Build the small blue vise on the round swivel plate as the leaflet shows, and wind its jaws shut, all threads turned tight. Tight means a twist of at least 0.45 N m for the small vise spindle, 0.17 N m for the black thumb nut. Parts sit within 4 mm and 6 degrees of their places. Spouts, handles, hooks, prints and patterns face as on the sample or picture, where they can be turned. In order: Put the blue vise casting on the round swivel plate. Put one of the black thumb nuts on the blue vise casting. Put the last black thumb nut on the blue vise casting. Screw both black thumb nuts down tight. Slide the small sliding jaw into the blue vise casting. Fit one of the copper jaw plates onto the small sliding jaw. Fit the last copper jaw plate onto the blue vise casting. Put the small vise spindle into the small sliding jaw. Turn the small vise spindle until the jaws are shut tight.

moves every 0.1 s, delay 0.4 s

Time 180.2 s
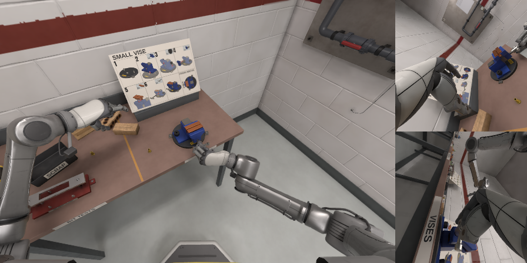C550 R497648353442518579421465450000t522548587i520547632m507547580r489544572e604630265 L422610356512583554433547443055t511498634i517400635m506453580r489457571e379627249

R514531507i500498499e493503502
R500536499
R485530490i502491497
R474518484i501496498
R470498483i501494497
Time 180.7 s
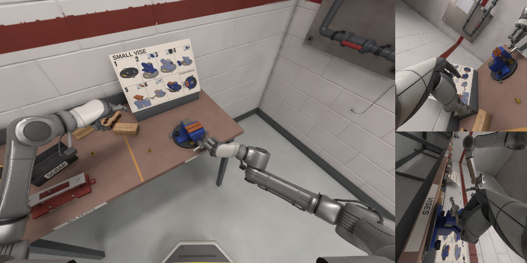C550 R508651361441517579421465449000t522548587i519552634m507547580r489544572e608626268 L422610356512583554433547443055t511498634i517400635m506453580r489457571e379627249

R473483485
R484470492i500499500
R499464500
R515468509
R527477517i500501500
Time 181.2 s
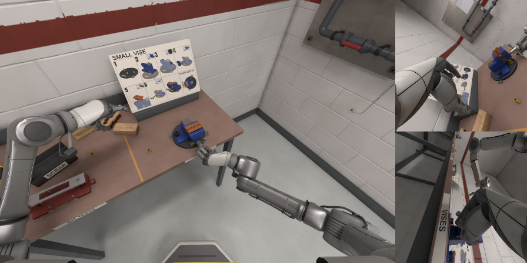C550 R497656355442517579421465450000t522548587i521538628m507547580r489544572e601632265 L422610356512583554433547443055t511498634i517400635m506453580r489457571e379627249

R532498519
R530515517
R518529510i500496498
R504535502i500496498
R489531493i501495498
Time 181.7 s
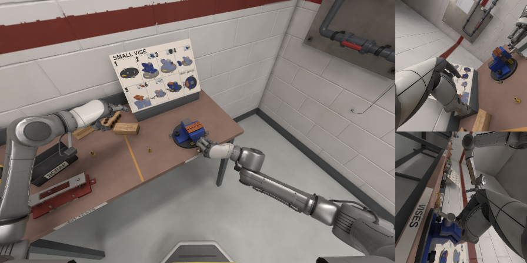C550 R502644358441517579421465450000t522548587i520546632m507547580r489544572e607627268 L423610356512583554433547443055t511498634i517400635m506453580r489457571e379627249

R476520486i501494498
R470502483i501494498
R472486484i501495498
R483471490i501497498
R497464498i501497498
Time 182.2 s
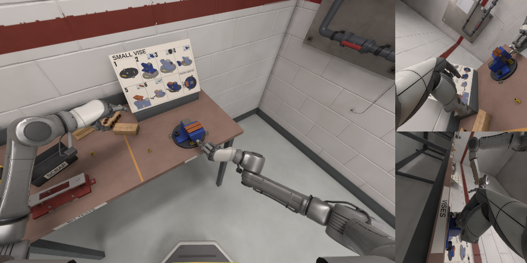C550 R503659359441517579421464449000t522548587i520544631m507547580r489544572e601630268 L422610356512583554433547443055t511498634i517400635m506453580r489457571e379627249

R512467508i500499500
R525474516i500501501
R533494519
R532511518
R521526512i500495498e498499505
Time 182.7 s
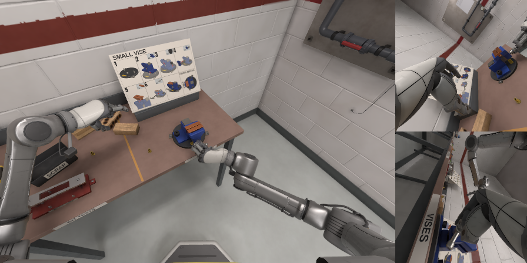C550 R497647356442518579421465450000t522547587i520542630m507547580r489544572e604629268 L423610356513583554433547443055t511498634i517400635m506453580r489457571e380627249

R507534504
R491532495i500494497
R479524487i501494497
R472506483i500497498
R472490483i499500499
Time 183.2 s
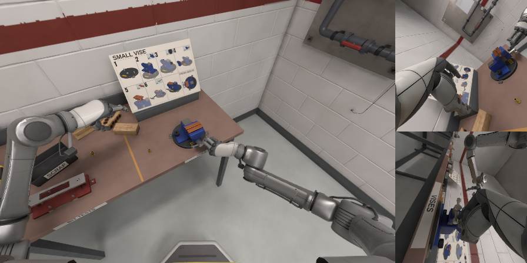C550 R507653362441517579422465449000t522548587i519549634m507547580r489544572e605627271 L422610356512583554433547443055t511498634i517400635m506453580r489457571e379627249

R480478488i499501500
R491475494i499502500
R499478499i499503501
R503484502i498503501
R503491501i498504501
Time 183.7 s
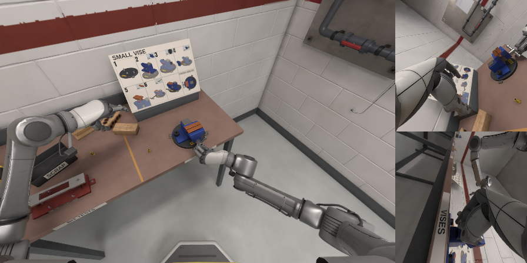C550 R495655356442517579421465450000t522546587i520545632m507547580r489544572e600632267 L422610356512583554433547443055t511498634i517400635m506453580r489457571e379627249

R502495500
Ri498503501
Ri498504501
Ri499501500
Ri498502500
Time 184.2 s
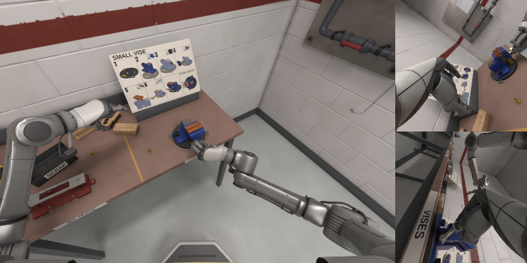C550 R495649356442517579421465450000t522547587i519548633m507547580r489544572e602630268 L422610355512583554433547443055t511498634i517400635m506453580r489457571e379627249

R502498501
R503496502
R504494502i498503501
R504494502
R504495502i498503501
R504495501i498503501
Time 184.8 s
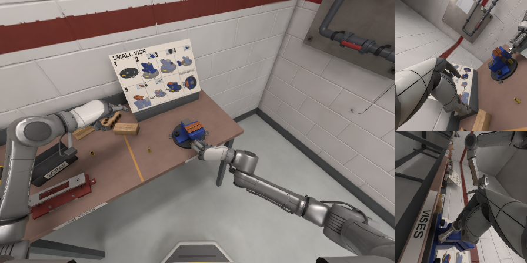C550 R495648357442517579421465450000t522547587i519549633m507547580r489544572e603629269 L423610356512583554433547443055t511498634i517400635m506453580r489457571e379627249

R504495501
R505495502
R505496502
R505496502i499500500
R505497502
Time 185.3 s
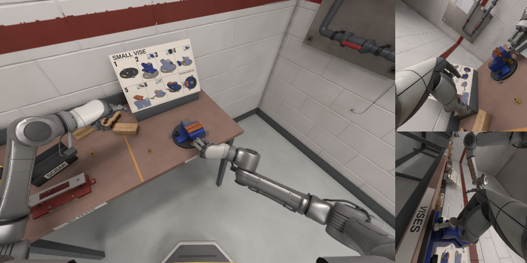C550 R497646358442517579421465450000t522548587i518553635m507547580r489544572e604628269 L422610356512583554433547443055t511498634i517400635m506453580r489457571e379627249

R506497502
R507497503i499498499
R507497503
R507497503
R507497504i499497499
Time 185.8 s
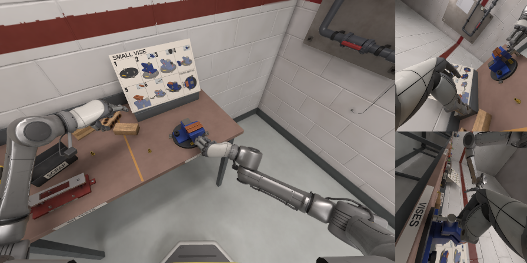C550 R499645359442517579421465449000t522548587i518555635m507547580r489544572e606627270 L423610355512583554433547443055t511498634i517400635m506453580r489457571e379627249

R508497504i500495499
R509498504i500494498
R509498505
R509499505i500491497
R510500506i501490497
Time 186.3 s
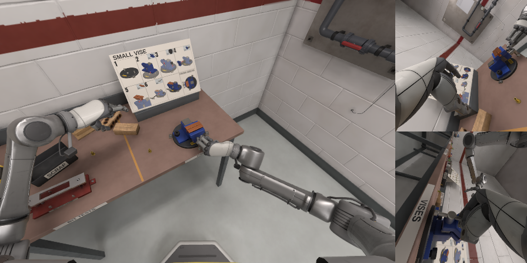C550 R501645360441517579421465449000t522548587i517560637m507547580r489544572e607626270 L423610356512583554433547443055t511498634i517400635m506453580r489457571e380627249

R510502506i501488497
R511503506i501487496
R511504506i502484495
R510504506i503480494
R510504506i504476493
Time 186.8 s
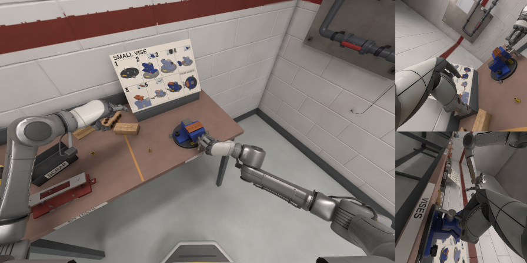C550 R503646361441517579421465449000t522548587i517562637m507547580r489544572e607626271 L423610356512583554433547443055t511498634i517400635m506453580r489457571e380627249

R510506506i504474492
R511508506i505471491
R510509506i505470490
R510511506i505468490
R510514506i502469490
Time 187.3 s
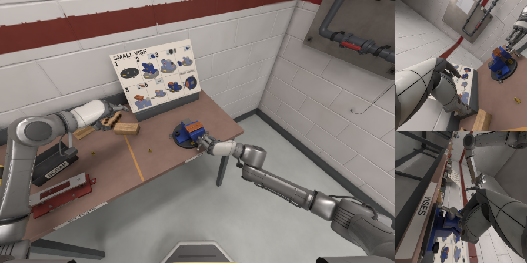C550 R505647362441516579422465449000t522548587i516568638m507547580r489544572e608626272 L423610356513583554433547443055t511498634i517400635m506453580r489457571e380627250

R502500501500500500500
hold
hold
hold
Ri505475491
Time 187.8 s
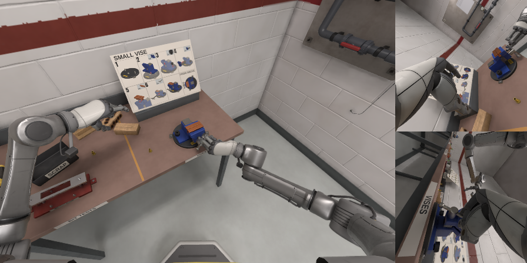C550 R505647363440516579422464448000t522548587i516569638m507547580r489544572e607626273 L423610356512583554433547443055t511498634i517400635m506453580r489457571e380627251

hold
R507503503
R506503502i505475491
R505502500499501499500i505475490
R503502496499501498500i505475490
R502501490499500498500i505475490
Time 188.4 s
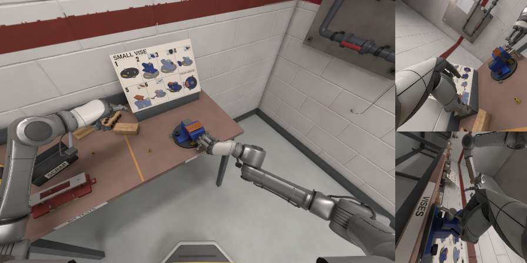C550 R504646362440515579423464448000t522548587i517560637m507547580r489544572e607626272 L423610356512583554433547443055t511498634i517400635m506453580r489457571e380627250

R507498483499500498500i505476490
R514493477i505477490
R525484474i505480491
R533475475i505481491
R532470478i500498499
